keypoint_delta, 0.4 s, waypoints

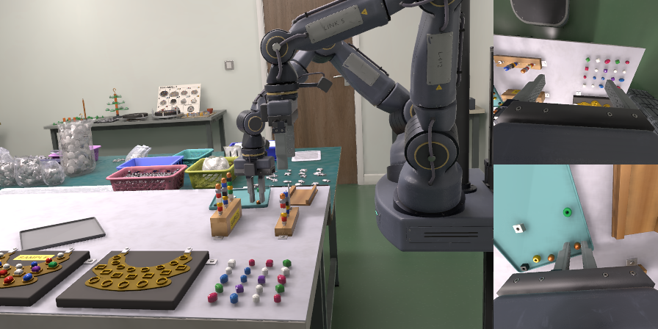R -2 418 1484, 1 100 0, 94 -1 -34, 19. L 65 218 1069, 0 100 0, -20 0 -98, 110. Base. Camera 1297, -2 21 98, 100 8 0

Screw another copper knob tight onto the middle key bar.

R499504500 L500500500500500500500500500 B500500500
